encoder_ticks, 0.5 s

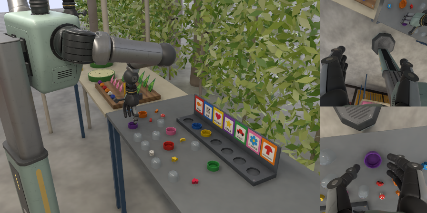R joints 77 15 -106 97 -69 -14 99, 432 -14 58, 0 5 -100, 30 95 5, 65, tips 0 -43 145, 23 40 147, 0 40 146, -23 40 147. L joints 164 58 -119 144 -84 51 -101, 300 262 460, -1 -1 -100, 1 -100 1, 126, tips 0 76 145, 23 -74 147, 0 -74 147, -23 -74 147. Torso joints 846. Base. Camera -397 -1148 780, 61 67 -43, 73 -68 -2
2926,2218,841,3155,1260,1883,3172,65,0,-43,145,23,40,147,0,40,146,-23,40,147,3917,2709,690,3681,1098,2624,898,126,0,76,145,23,-74,147,0,-74,147,-23,-74,147,846,0,0,2048

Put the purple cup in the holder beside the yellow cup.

2890,2211,822,3115,1294,1861,3137,46,0,-32,145,23,29,147,0,30,146,-23,30,147,3917,2709,690,3681,1098,2625,898,126,0,76,145,23,-74,147,0,-74,147,-23,-74,147,846,0,0,2048
